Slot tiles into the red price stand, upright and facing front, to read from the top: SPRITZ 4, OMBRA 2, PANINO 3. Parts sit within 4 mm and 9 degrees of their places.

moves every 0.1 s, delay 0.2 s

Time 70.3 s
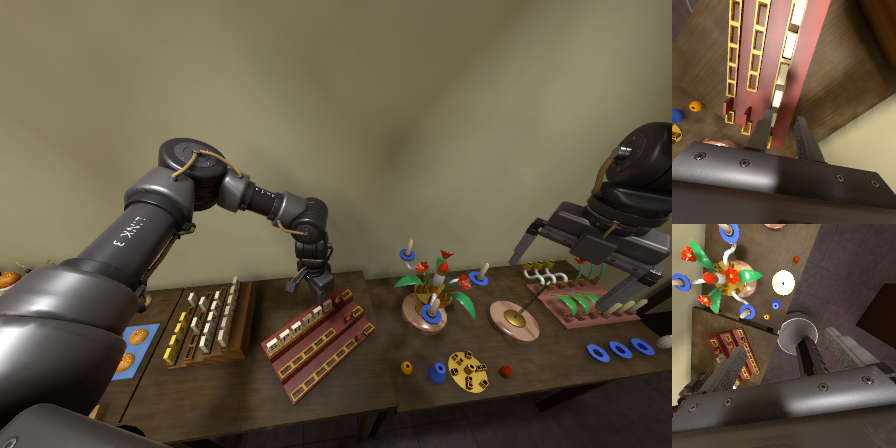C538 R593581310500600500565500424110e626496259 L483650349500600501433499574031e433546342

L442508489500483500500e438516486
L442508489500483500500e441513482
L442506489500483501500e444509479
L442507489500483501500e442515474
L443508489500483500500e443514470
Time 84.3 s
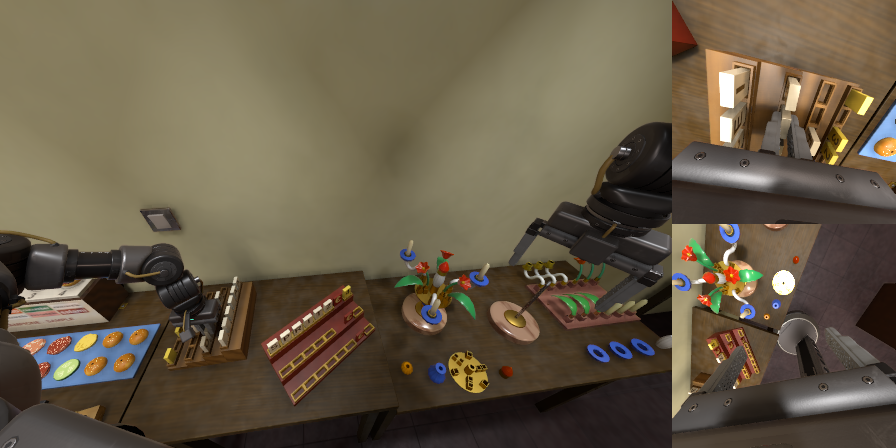C538 R593581310500600500565500424110e627496259 L403673333500600500401500485011e363566305

L500499500
L500491500
L500481500
L500464500
L501451499
L505446498e493477493
L511452495499496500500
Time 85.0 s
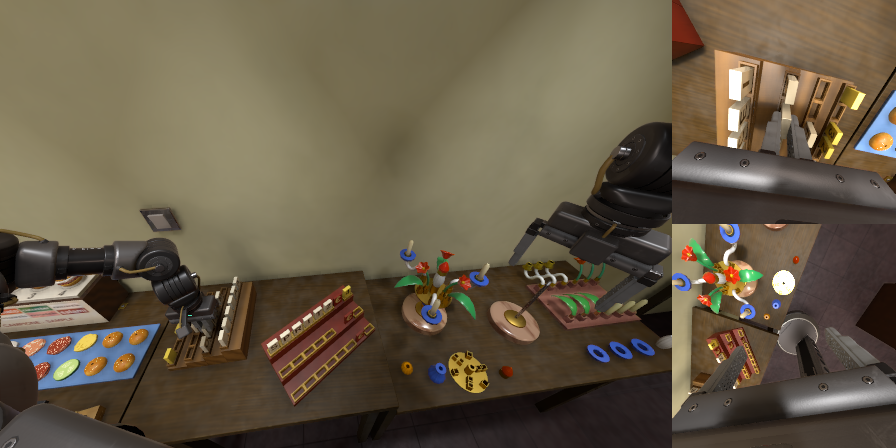C538 R593581310500600500565500424110e627496259 L402666333500600500401500485010e361563303

L526467490499483500500
L541482484499468500500
L549494481499455500500
L550501481500448500500e531500537
Re501500501 L550503481500444500500e538495540
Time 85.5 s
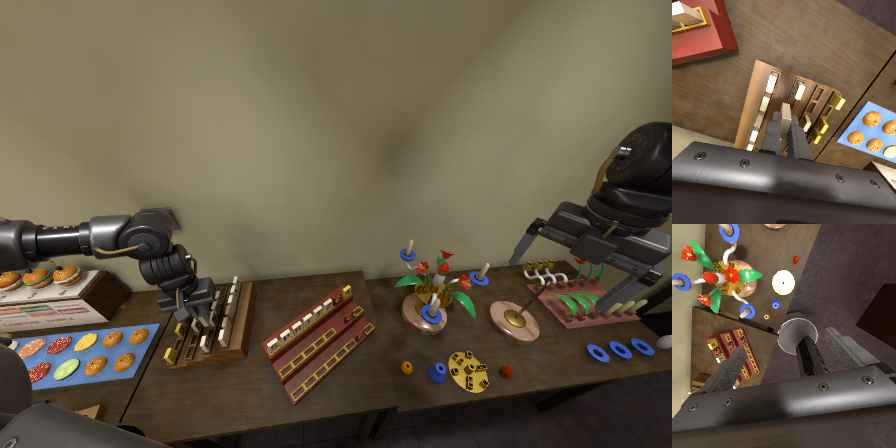C538 R593580310500600500565500424110e627496259 L411647330500600500406500465010e362556305

Re501502501 L549504480500444500500e544493541
L549504480500444499500e549497540
L548505481500444499500e553501538
L549507481499443499500
L550511480499441499500
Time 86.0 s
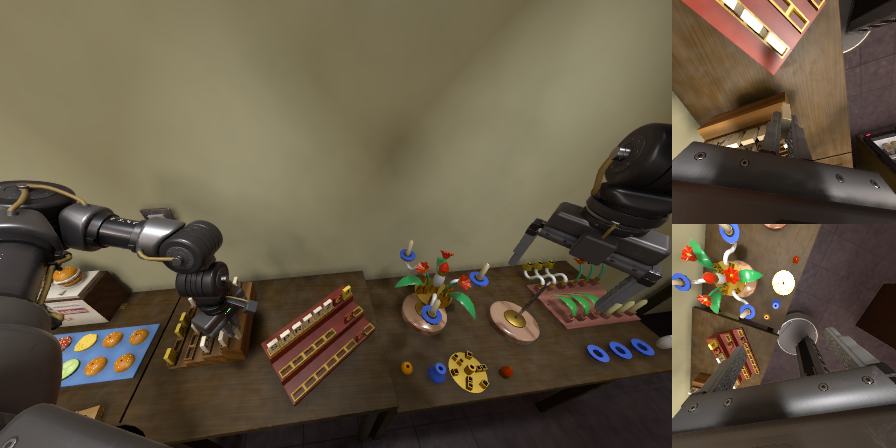C538 R593581310500600500565500424110e627496259 L435648321500600501468500405010e381555323

L549516480500445500500
L546522482500456500500
L538524485500469500500
L526520489500483499500
L514513494500493499500
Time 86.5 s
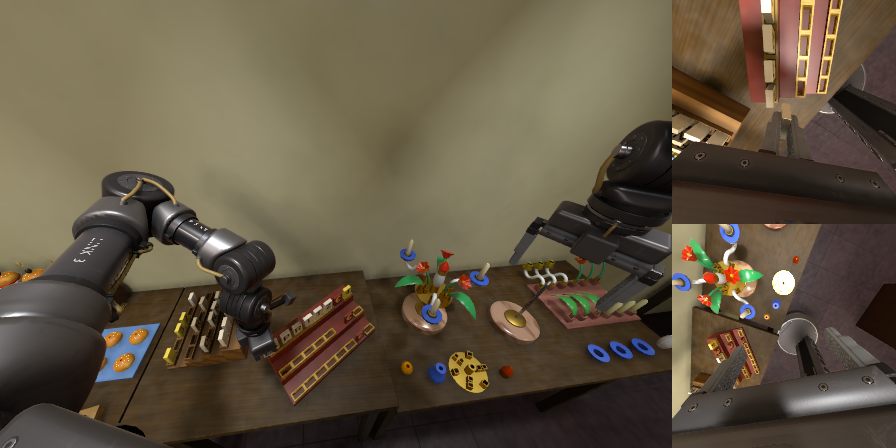C538 R593580310500600500565500424110e627496259 L458654312500600500552500415010e411560339

hold
hold
hold
L500500500
L500501500
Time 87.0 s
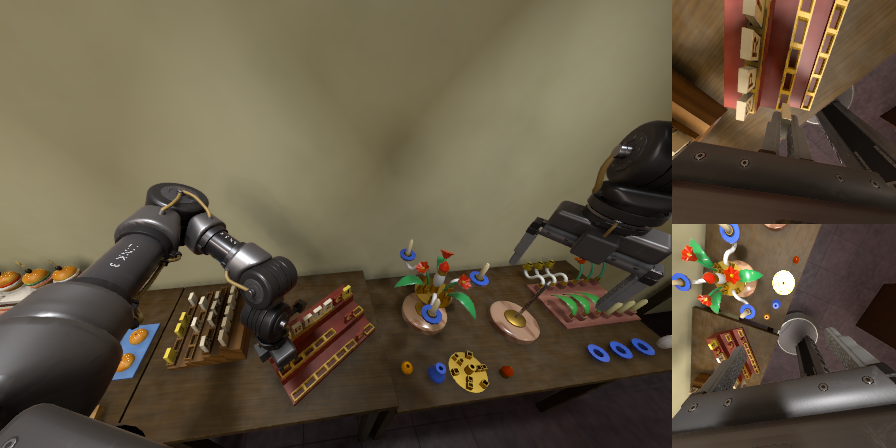C538 R593580310500600500565500424110e627496259 L466660309500600500565500424010e420567340

L500509500
L499519501500500501500e504513498
L498526500
L499526501501500500500
L499522500
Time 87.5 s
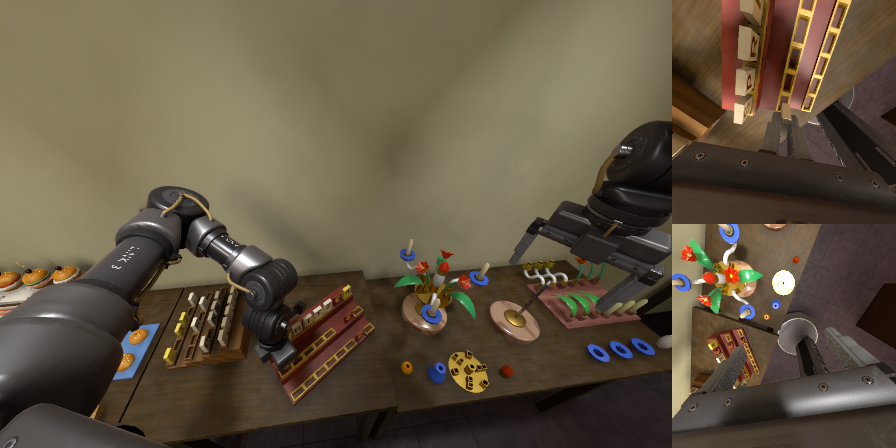C538 R593580310500600500565500424110e627496259 L465663309500600500565500424010e420569340

L500517500
L500512500
L500509500
L500506500
hold
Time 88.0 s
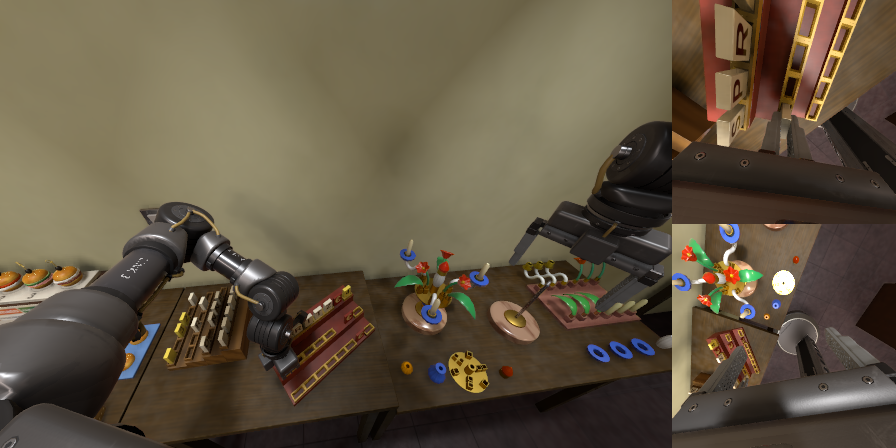C538 R593580310500600500565500424110e627496259 L465673309500600500565500424010e419577339

hold
hold
L500500500500500500521
hold
hold
hold
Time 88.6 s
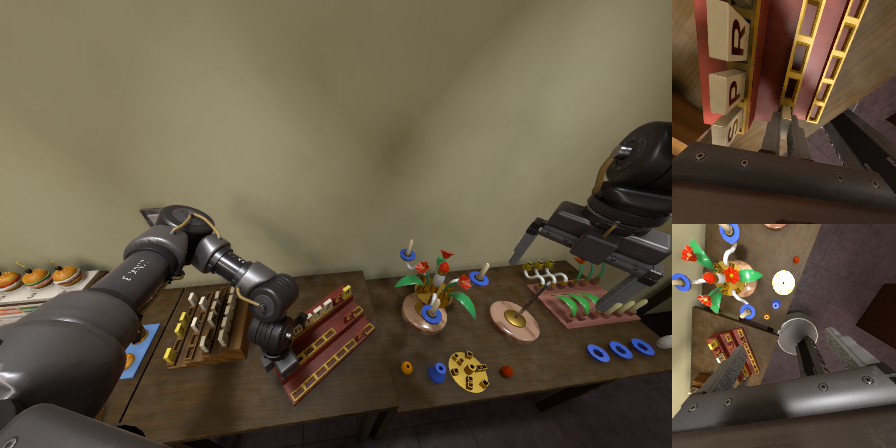C538 R593580310500600500565500424110e627496259 L465675309500600500565500424010e419578338

L500497500
L500489500
L500477500
L500463500
L496457503500499500500
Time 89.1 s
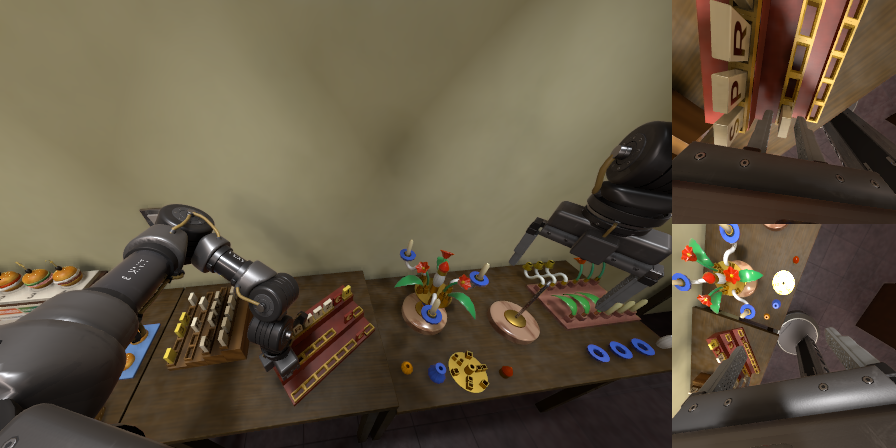C538 R593580310500600500565500424110e627496259 L465673309500600500565500424031e419577338

L488461509e485461501
L477473518500495501500
L466486526500489501500
L460496531499484500500
L458501533499481499500
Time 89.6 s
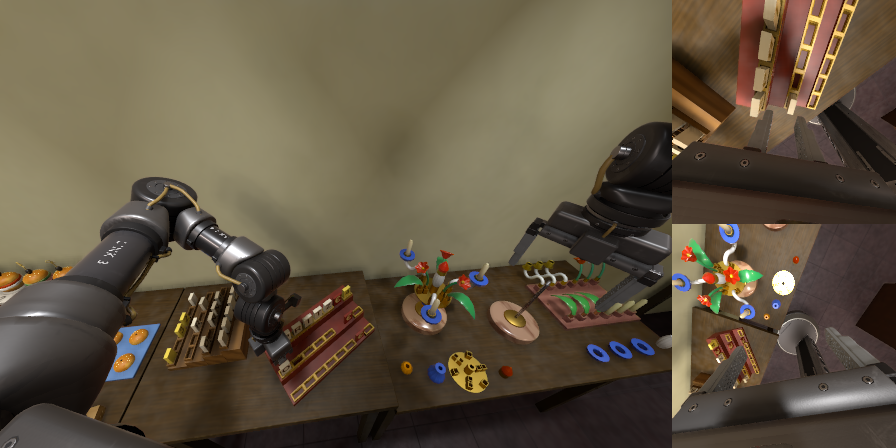C538 R593581310500600500565500424110e626496259 L461657313500600501566501425031e413562340

L460503532500481500500
L462503530501480500500
L463503530500480500500
L462502530500480500500e468495479
L461503530500480500500
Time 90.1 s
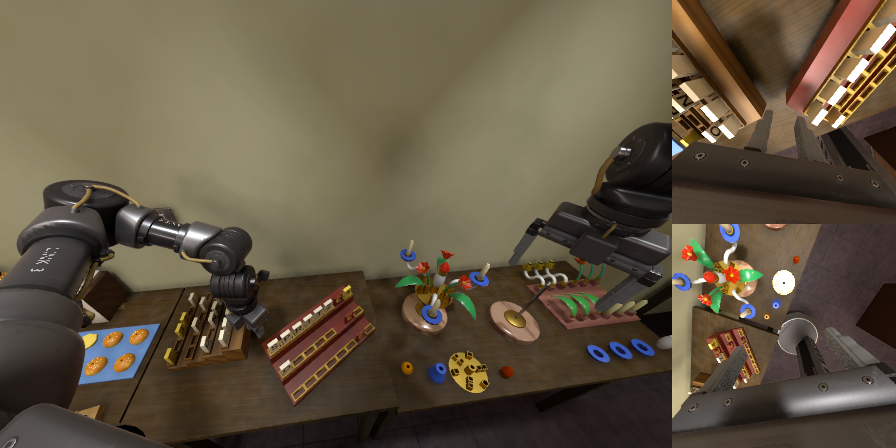C538 R593581310500600500565500424110e627496259 L443656327500600500585500448031e389559329

L461503530500480500500
L461503531500480500500
L461502531500480501500
L461502531501480501500
L462503530501480501500
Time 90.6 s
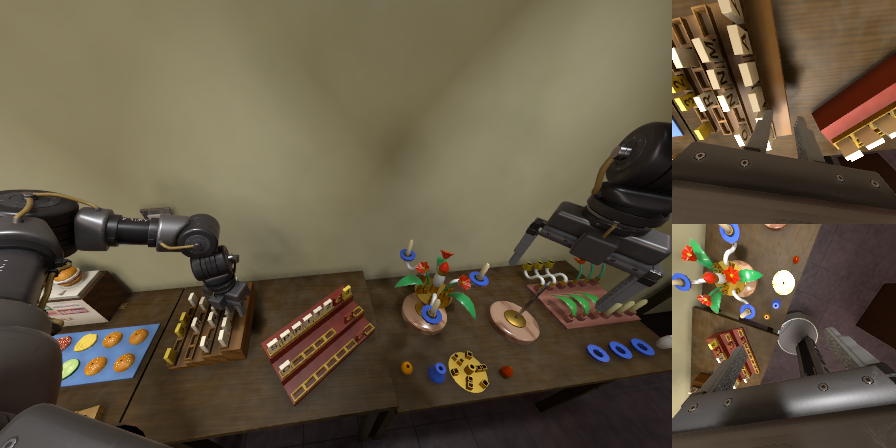C538 R593580310500600500565500424110e627496259 L426658340500600499597499476031e376558320

L462503530500482500500e495499496
L463503530500485500500
L467502527501490500500
L476502519501494500500
L486501511
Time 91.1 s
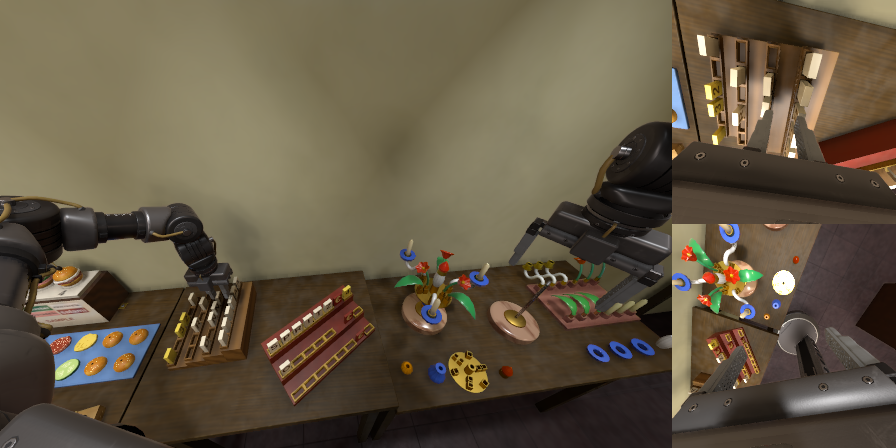C538 R593580310500600500565500424110e627496259 L405659356500600499600500510031e372558316

L494500505
hold
hold
hold
L500511499500500501500
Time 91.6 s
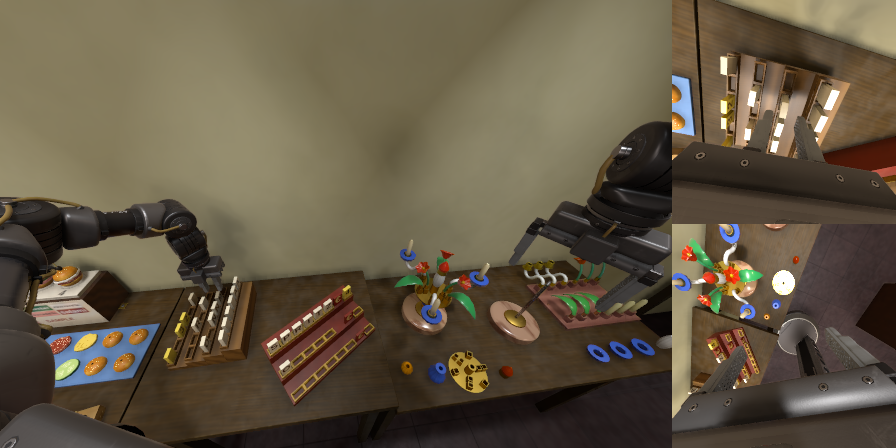C538 R593580310500600500565500424110e627496259 L398659362501600500599499515031e372559316

L500522499
L500530499
L500529500
L500523500
L500515500
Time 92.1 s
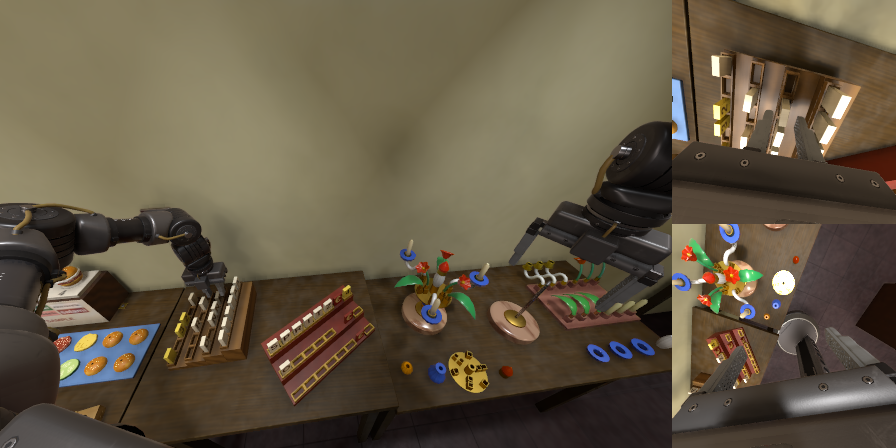C538 R593580310500600500565500424110e627496259 L398668362500600500599500515031e374563318

hold
hold
hold
L500500500
hold
L500500500500500500469
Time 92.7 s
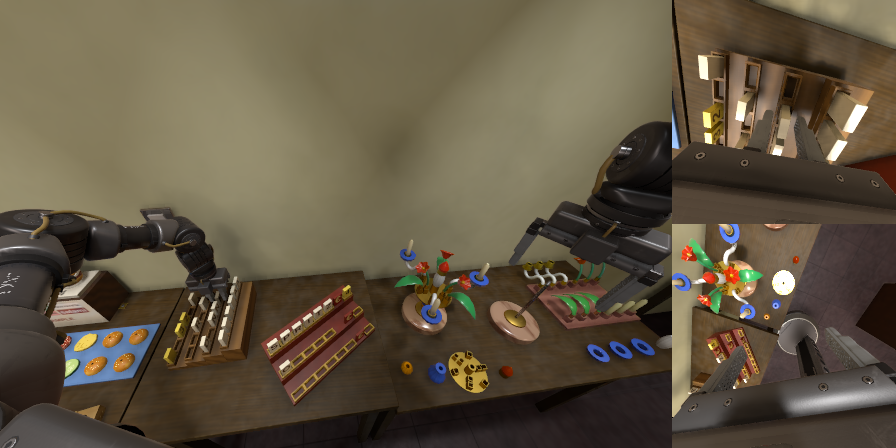C538 R593580310500600500565500424110e627496259 L398673362500600500599500515031e375566319

hold
hold
hold
hold
hold
L500496500
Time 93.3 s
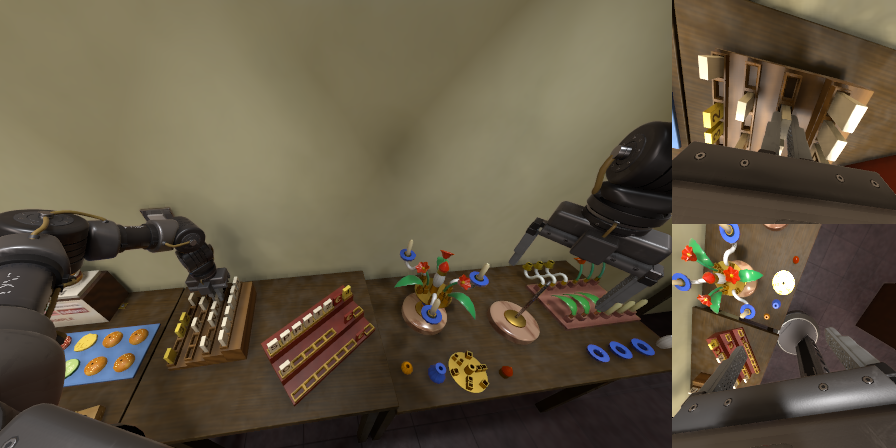C538 R593580310500600500565500424110e627496259 L398673362500600500599500515010e375566319

L500487500e497490498
L500472500e494482497
L500455500e490475494
L503448497e489473491
L509449494500501500500
L520462487499504500500
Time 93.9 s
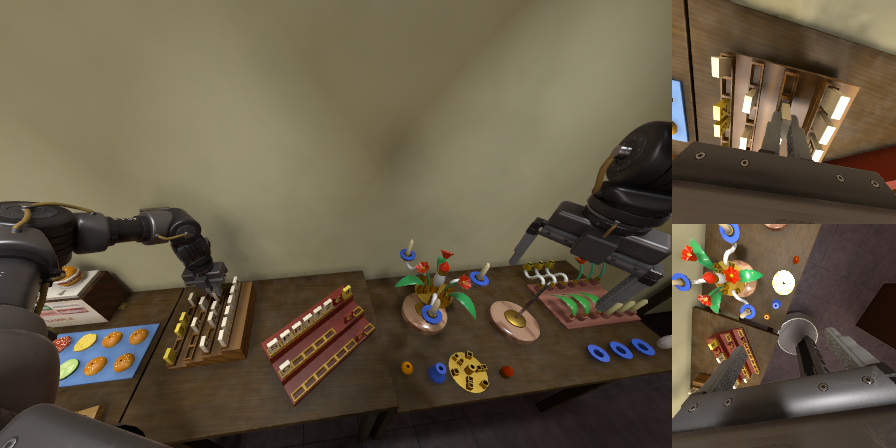C538 R593580310500600500565500424110e627496259 L398663362500600500599500515010e373560317

L534476478499509500500
L545489472499515500500
L547496470500519500500
L548499471500521500500e515497514
L546500470499521500500e519496517
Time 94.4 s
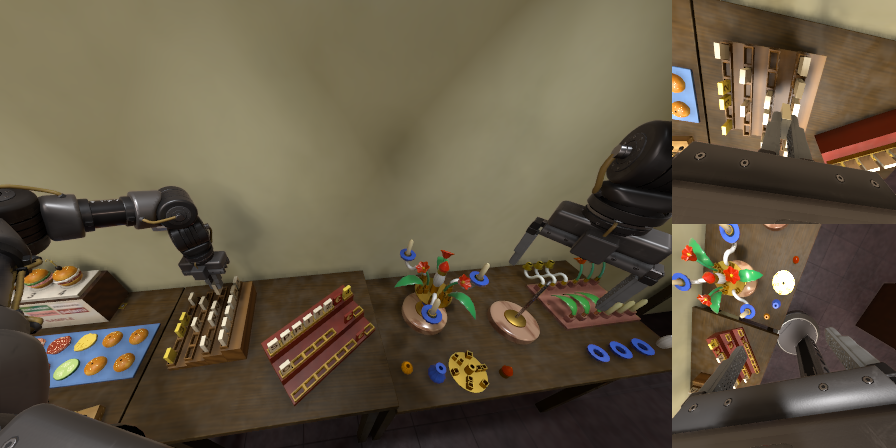C538 R593580310500600500565500424110e627496259 L410647355499600500600500505010e371553315

L546501471499521500500
L546501471499521500500
L547501471500522499500
L546500471500522499500
L545501471499521499500e539500523
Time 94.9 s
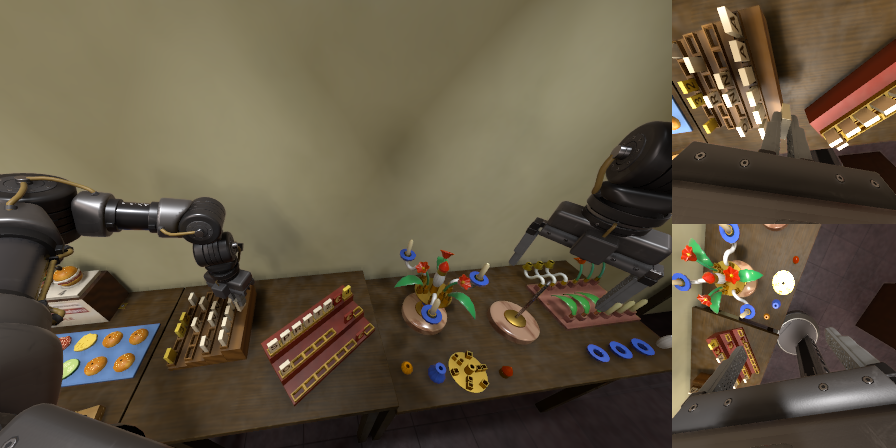C538 R593580310500600500565500424110e627496259 L432647341499600500595501470010e381552324

L546502471499521500500
L546506471500521500500
L546511471500521500500
L544518472500518500500
L540526475500513500500
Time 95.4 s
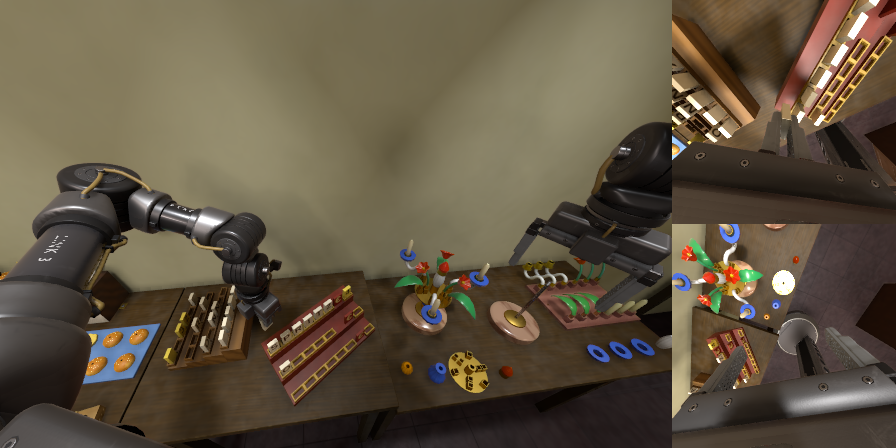C538 R593580310500600500565500424110e627496259 L455648327499600500579501438010e401554335

L531528480500508499500
L521522486e528519504
L511513493
hold
hold
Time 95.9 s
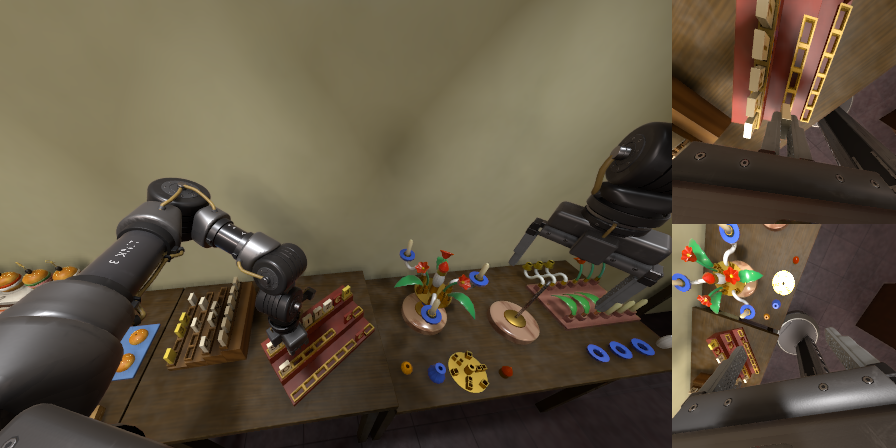C538 R593581310500600500565500424110e626496259 L471659316500600500565500424010e423565341

hold
hold
L500510500
L499520499
L499527499
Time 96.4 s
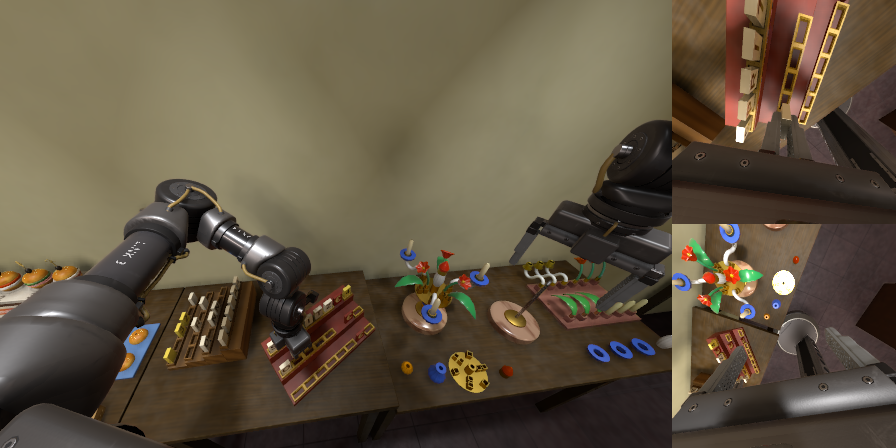C538 R593580310500600500565500424110e627496259 L473660315500600500565500424010e425565341

L499525500
L500521500
L500517500500500500500
L500512499
L500508500
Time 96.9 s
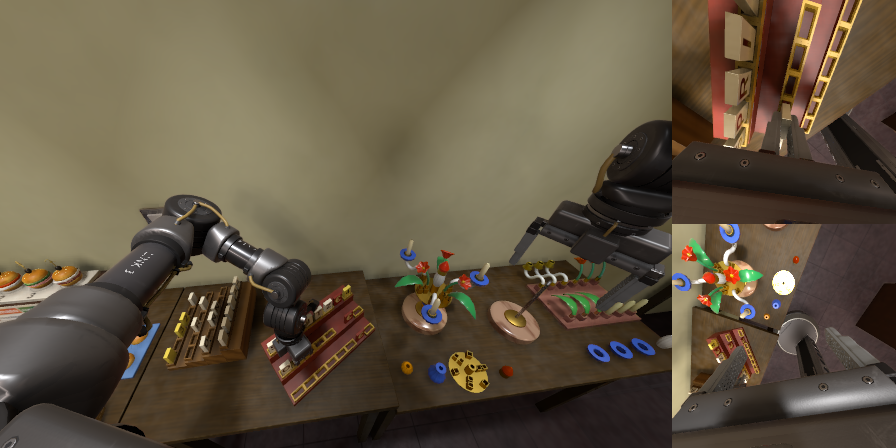C538 R593580310500600500565500424110e627496259 L473670315500600500565500424010e424574340

L500505500
hold
hold
hold
L500499500500500500521
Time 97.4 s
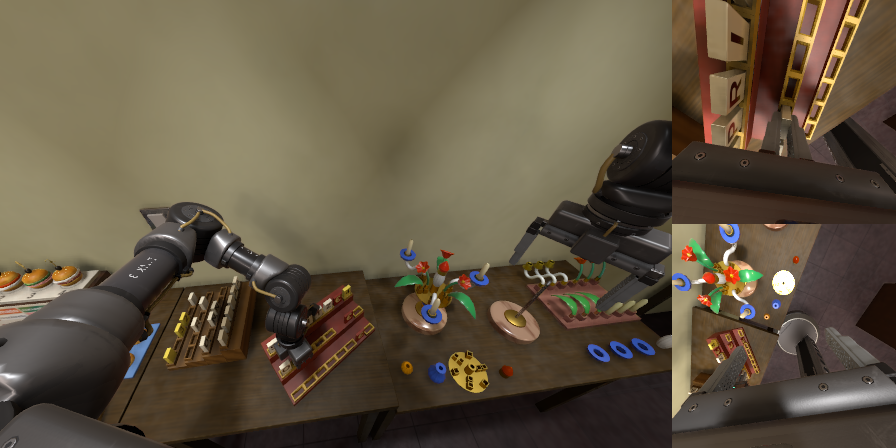C538 R593580310500600500565500424110e627496259 L473675315500600500565500424010e424577339

hold
hold
hold
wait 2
L500496500
L500489500
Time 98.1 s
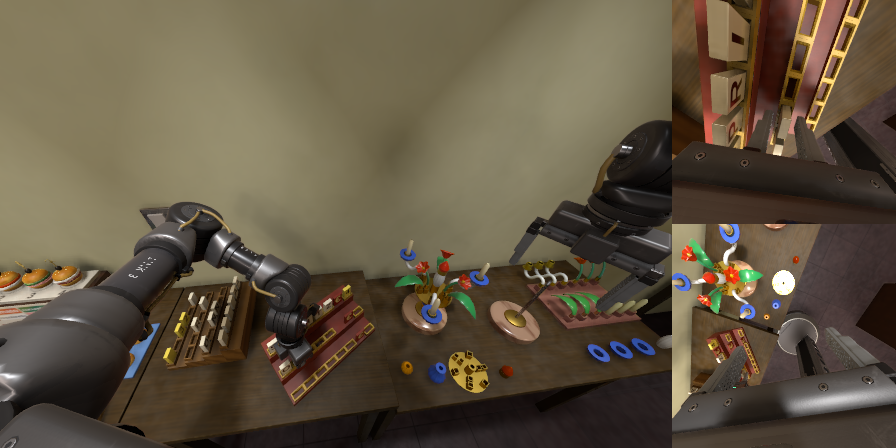C538 R593580310500600500565500424110e627496259 L473674315500600500565500424031e424577339

L500477500
L499464499e502469505
L494459503500502500500
L486462509500506500500
L473473518500517500500
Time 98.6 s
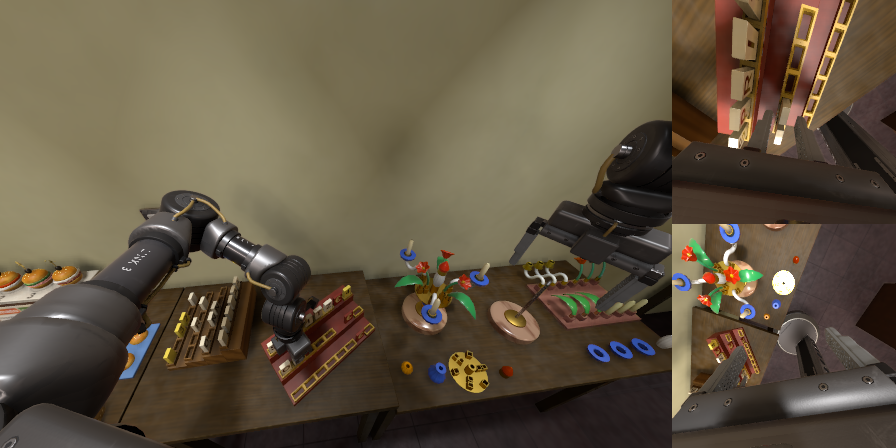C538 R593580310500600500565500424110e627496259 L472664315500600500565500424031e424571340

L461483526500533500500
L454492530499547501500
L452497531499554501500e446488482
L454498530500556500500e452489480
L455498530500556500500e456491479
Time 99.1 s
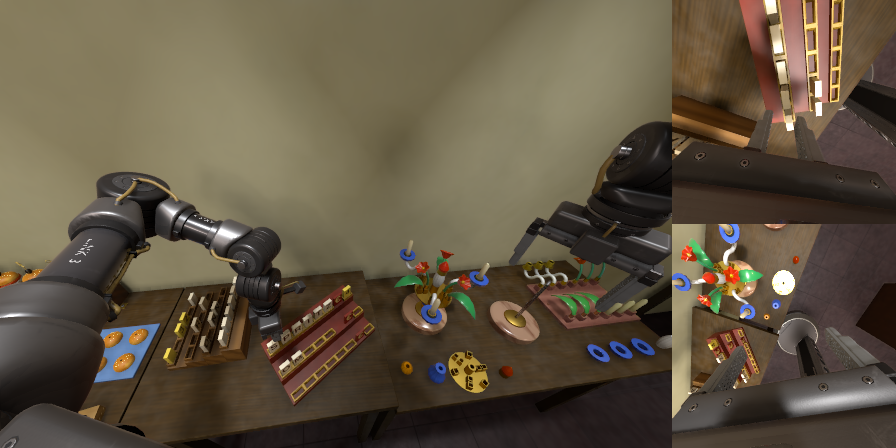C538 R593580310500600500565500424110e627496259 L457654326500600500523500403031e406559337

L456498530500556500500e461492479
L455498531501556500500
L454499531501557500500
L453500530500557500500
L456500529500552500500
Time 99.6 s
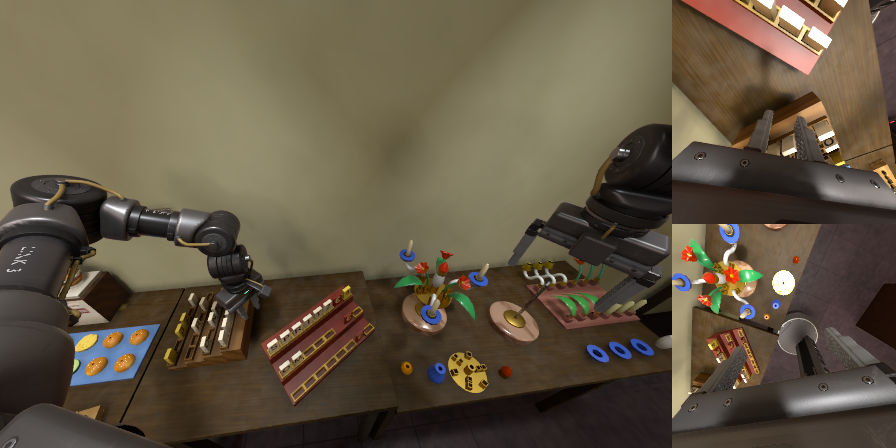C538 R593581310500600500565500424110e627497259 L435654340500600500436500423031e385555327

L460500527500542500500e485494488
L468501522501529500500
L477501516501516500500
L487501509
L494500503500502501500
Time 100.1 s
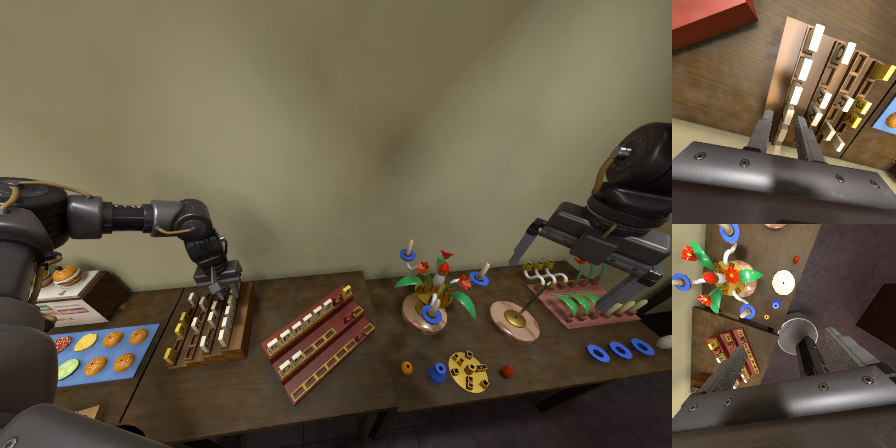C538 R593580310500600500565500424110e627496259 L416654353500600500402500482031e376553320

hold
hold
L501500500
hold
hold
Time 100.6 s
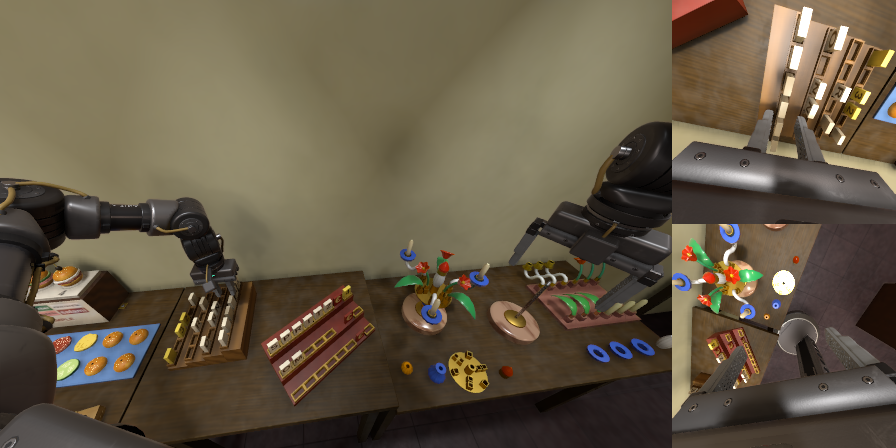C538 R593580310500600500565500424110e627496259 L413654354500600500401500485031e375553319

L500511500
L501522500500500499500
L501531500
L501530501
L500523500
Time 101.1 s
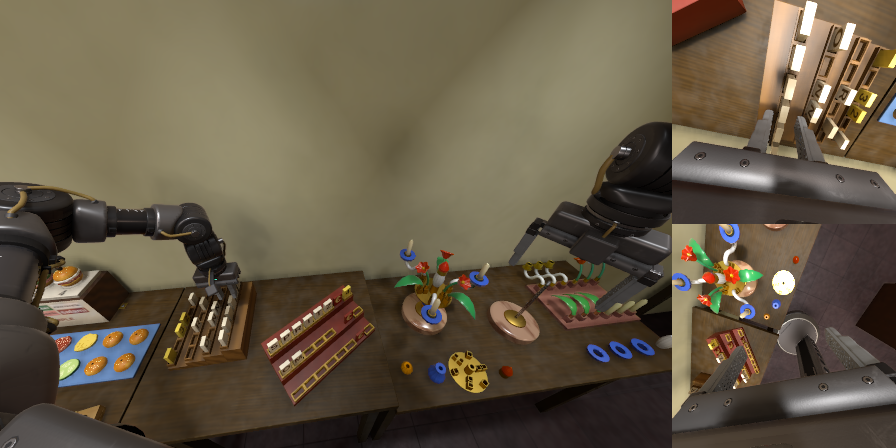C538 R593580310500600500565500424110e627496259 L414660354500600500401500485031e376555320

L500514500
L500506500
hold
hold
hold
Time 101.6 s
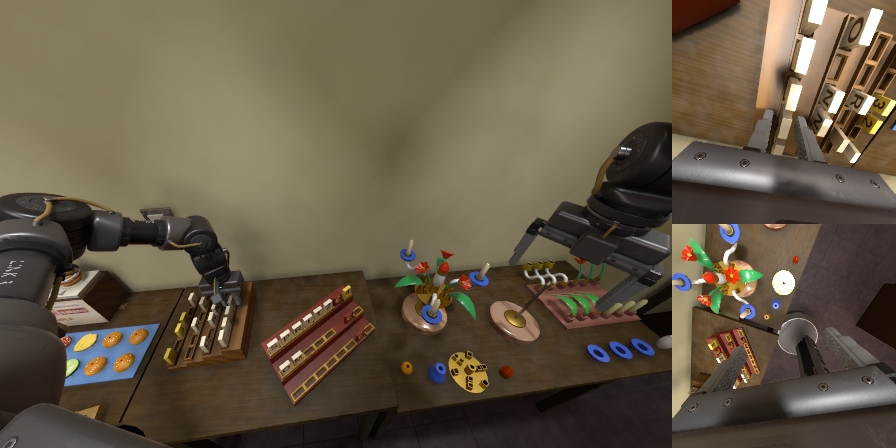C538 R593580310500600500565500424110e627496259 L414668354500600500401500485031e378561322

L500500500500500500469
hold
hold
hold
hold
hold
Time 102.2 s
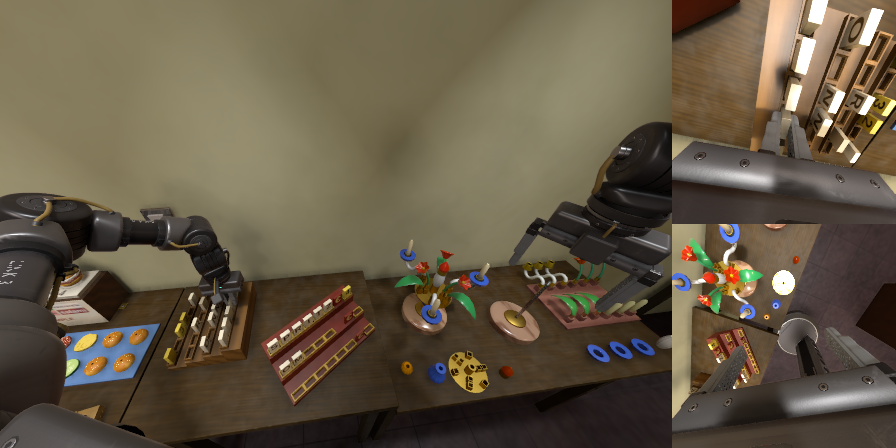C538 R593580310500600500565500424110e627496259 L414668354500600500401500485011e378561321

L500499500
L500492500
L500481500
L500465500
L502454499
L509453495500497500500
L520462489500492500500
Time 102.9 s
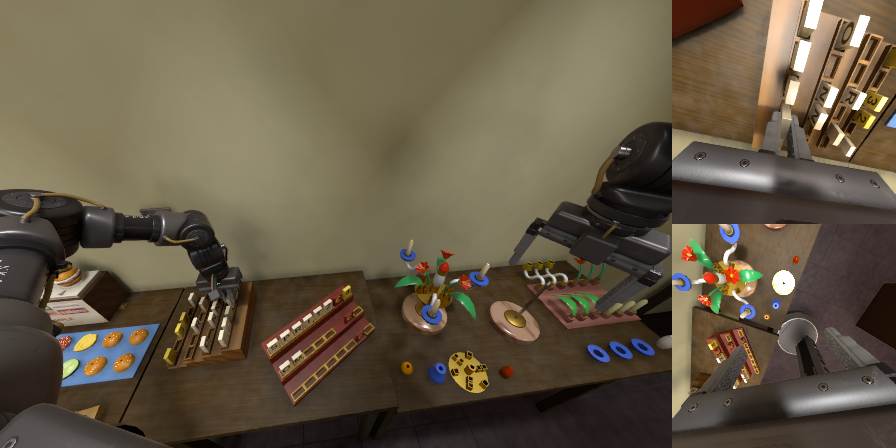C538 R593580310500600500565500424110e627496259 L414662354501600500401501485010e377557320

L536478482500476500500
L549490476499459500500e521496517
L555498473499447500500e530501523
L554501473499444500500e533503524
L553502473499443500500e538504525
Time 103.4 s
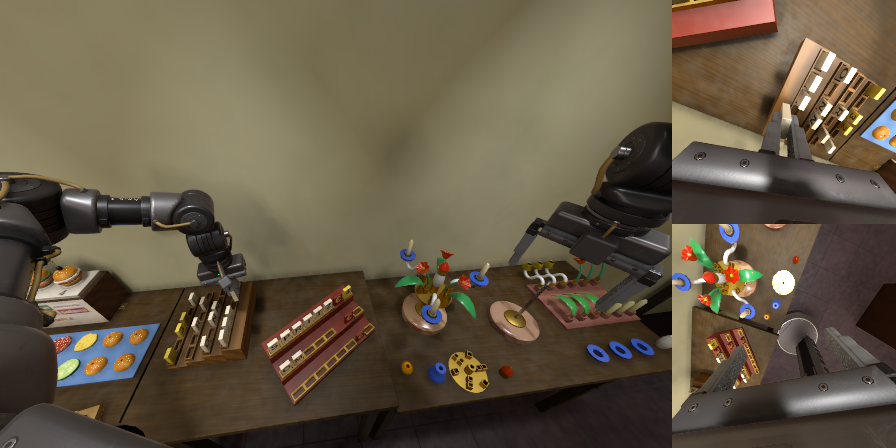C538 R593580310500600500565500424110e627496259 L426646349501600501409501458010e378551322

L552502473500442500500
L552503473500442500500
L552505474500442500500
Re500501500 L552509474500443500500e554511521
Re500501500 L552514474500443499500e561505519
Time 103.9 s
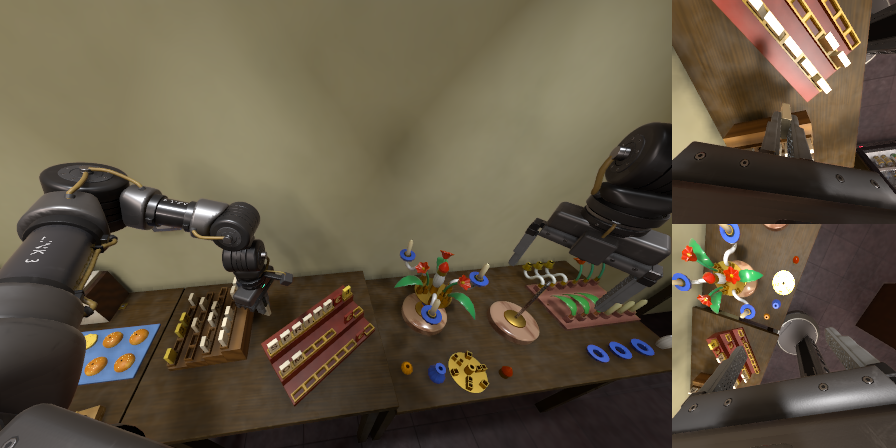C538 R593581310500600500565500424110e627497259 L452647336500600501480500402010e397553333

L547521476500452499500e558508515
L541527479500465500500
L529527484499480500500
L519520490500491499500
L509511495500496499500
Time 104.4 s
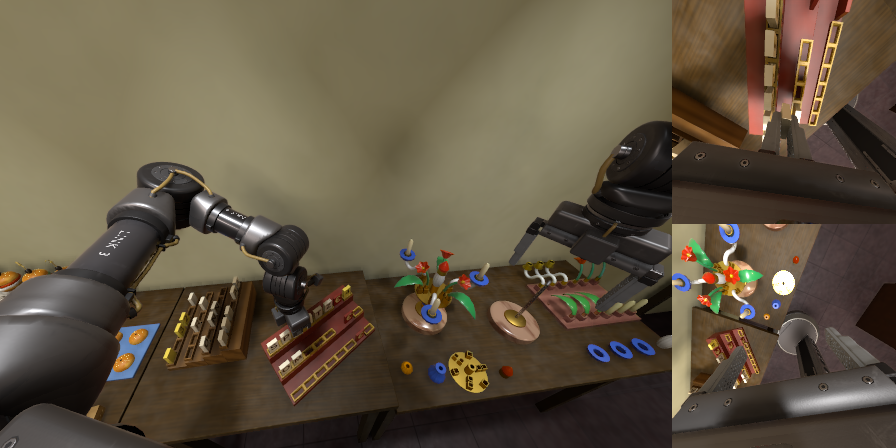C538 R593580310500600500565500424110e626496259 L475655324499600500558501419010e424558342

hold
L500501500500500500500
hold
hold
L500509500
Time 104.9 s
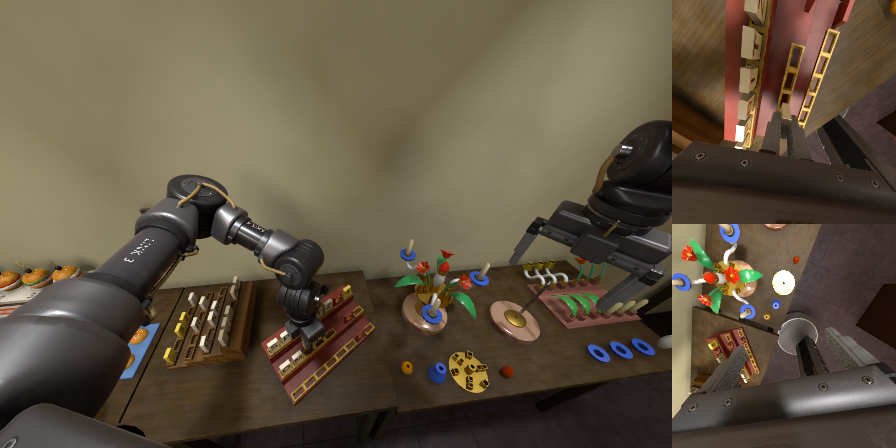C538 R593580310500600500565500424110e627496259 L480660321500600500565500424010e431563342

L500519500
L499526499500501500500
L499526500
L500521500
L500516500
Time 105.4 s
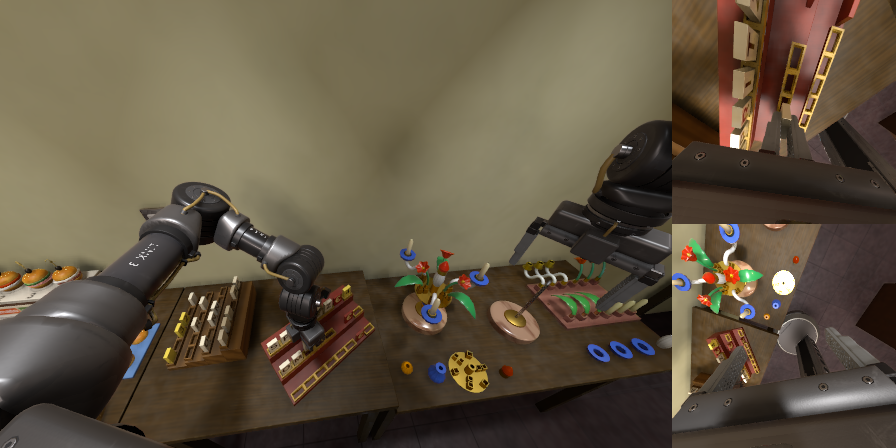C538 R593580310500600500565500424110e627496259 L480666321500600500565500424010e431568342

L500511499
L500509500
L500505500
hold
hold
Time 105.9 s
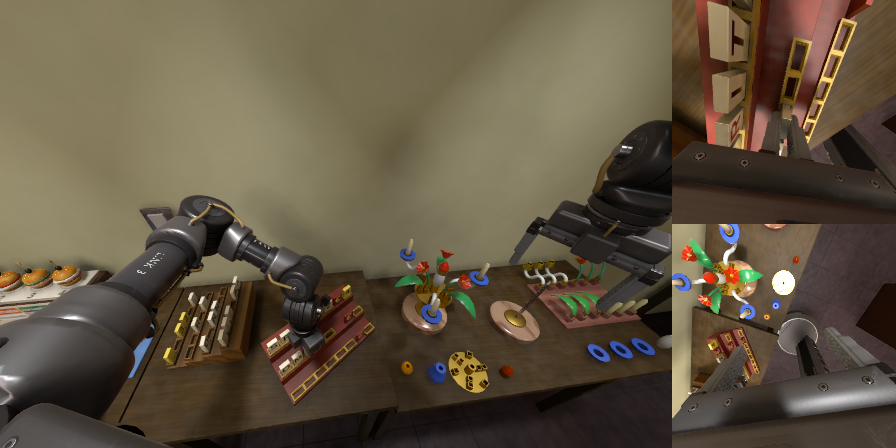C538 R593580310500600500565500424110e627496259 L480674321500600500564500423010e431574341

hold
L500500500500500500521
hold
hold
hold
L500495500
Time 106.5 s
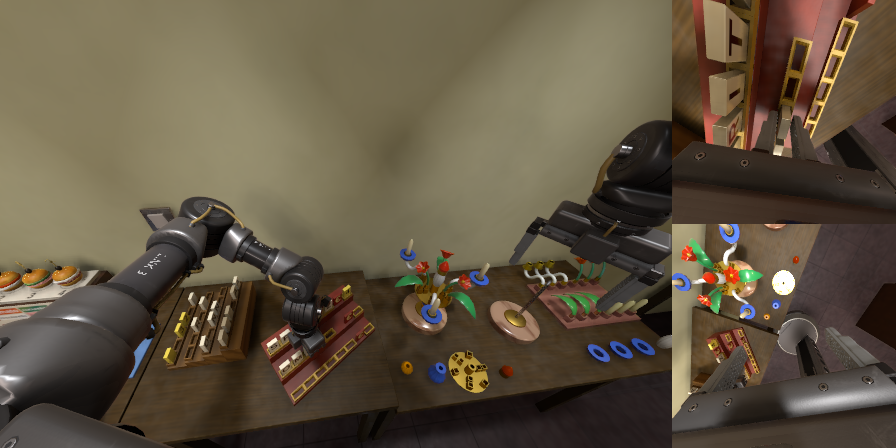C538 R593580310500600500565500424110e627496259 L480674321500600500564500423027e431575341

L500487499
L500474500e499477504
L499460499e500467504
L494455501500499500500e493463503
L484460503e479466501
